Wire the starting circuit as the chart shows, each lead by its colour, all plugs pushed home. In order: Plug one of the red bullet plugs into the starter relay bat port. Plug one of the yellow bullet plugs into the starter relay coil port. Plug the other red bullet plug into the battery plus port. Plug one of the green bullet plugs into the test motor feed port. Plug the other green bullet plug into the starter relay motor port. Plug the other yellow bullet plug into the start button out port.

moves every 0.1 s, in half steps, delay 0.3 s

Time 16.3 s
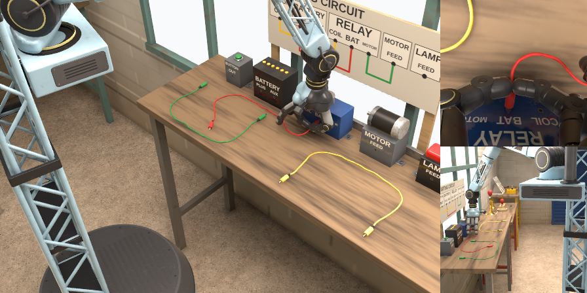C541 R547768567495600507424491565000t500487658i530594676m500508661r470594676e495603533

R514492516
R516494518t500510494
Rm500485491
R511494511
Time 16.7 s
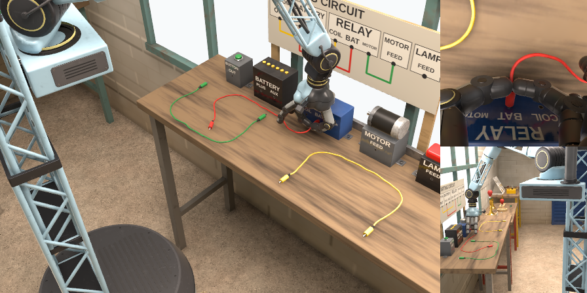C541 R548767568495600508424491564000t500486659i530594676m500508661r470594676e494603532

hold
hold
R507496509
R504496504
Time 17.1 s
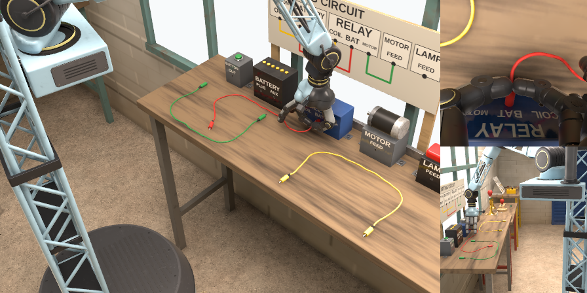C541 R548767568495600508424491564000t500487659i530594676m500508661r470594676e495603533

R502498502
R498498500
R498498500500500500500
hold
hold
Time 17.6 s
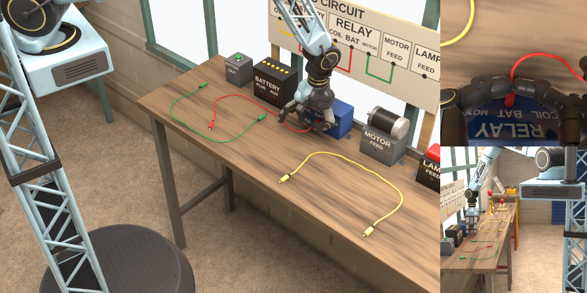C541 R548767568495600508424491564000t500486659i530594676m500508661r470594676e494602532

Rt500508494i500503499m500488492r500503499
R500500502t500500497i500514493m500498496r500515493
Rt500492498i500520489m500510498r500519490
R500498500t500489500i500521487m500514499r500521487
R498498498t500489501i500517488m500514501r500516489
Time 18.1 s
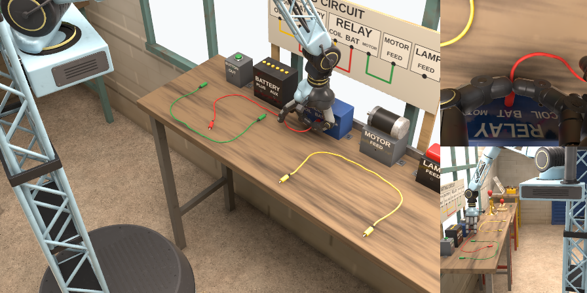C541 R548767568495600508424491564000t500486659i530596676m500508661r470596675e495602533

R494496495t500493500i500512490m500508501r500512490
R485484486t500498499m500503500
R477466473500502500500i500503497r500504496
R469450454500510500500r500503497
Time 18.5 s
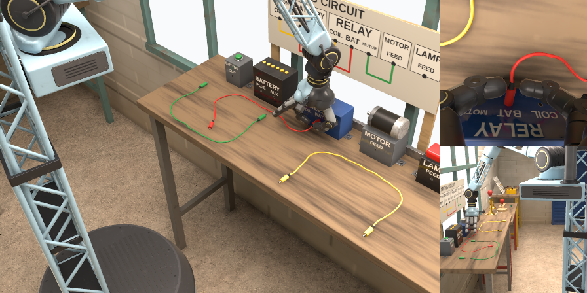C541 R548767568495600508424491564023t500476658i530622660m500522660r470621660e494602532

R467448436500522500500
R487464416498546500500
R511484401498568500500r500503497
R526498392498582500500
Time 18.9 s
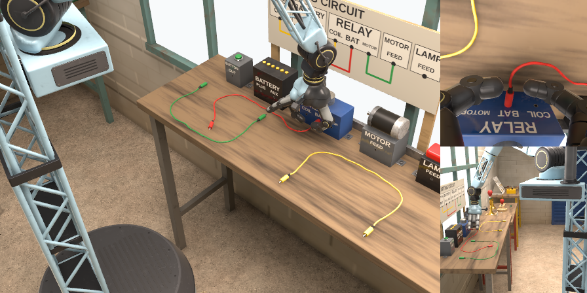C541 R543760561496600508427491568024t500475657i530624657m500522660r470620661e490591527

R530502389498588500500r500503497
R528502390498588500500r500503497
R528502392498588500500r500503497e501506492
R530502393496588500500r500503497e504508498
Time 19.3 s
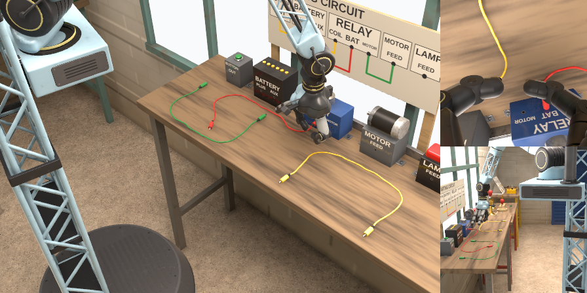C541 R545757541500600508468493595024t500475657i530624657m500522660r470619662e487588520

R532502393496588502500e506514499
R530502391496588502500e508522497
R530502391498588500500e508524499
R530500391498588500500e512530499
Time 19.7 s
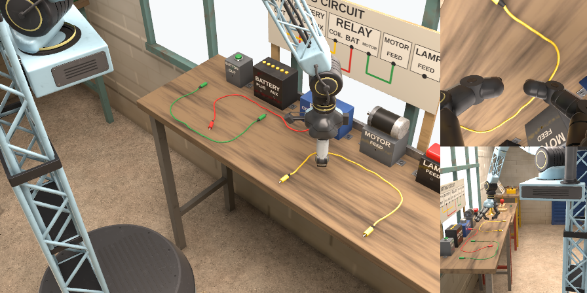C541 R552757518504600505532494595024t500475657i530624657m500522660r470616664e488590518

R530502391498588502500e514538500
R530502391496586502500e514542498
R530504393498586502500e515550496
R532502393498588502500e515558492
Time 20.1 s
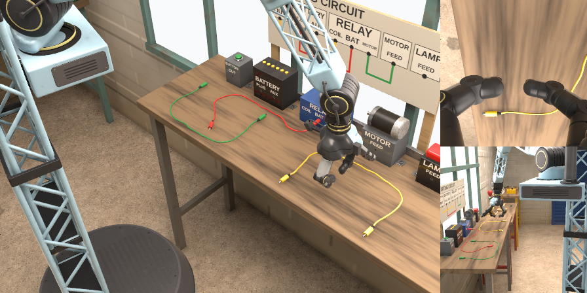C541 R559757492504600501587496549024t500475657i530624657m500522660r470616665e490597517

R531506399498586502500e515568488
R534514427500578502500r500506495e515572494
R534524462500568502500
R533528496498552500500
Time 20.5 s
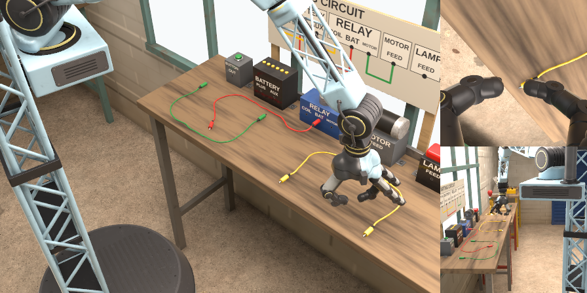C541 R565758473502600498600498496024t500475657i530624657m500522660r470616665e493609515

R527528515498534500500r500505496
R514518516498516498500r500505496
R503508506500506500500r500505496
Rr500504496
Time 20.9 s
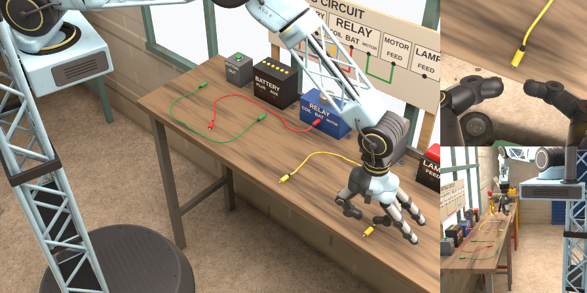C541 R572763466499600498587500451024t500475657i530624657m500522660r470619662e496623517

hold
R502502502500500498500t500501500m500499500
R509518509498508498500t500505500m500495500
R516534518498516500500
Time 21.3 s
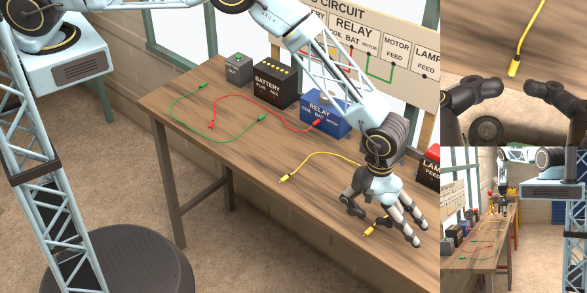C541 R573765467499600498586500448024t500475657i530624657m500522660r470622660e496624517

R518546520500518500500t500499500m500500501
R516546516500514498500t500503499i500497502m500493497r500502498
R507538507t500499500i500501500m500499500r500504496
R504530504t500501500i500501500m500497499r500504496
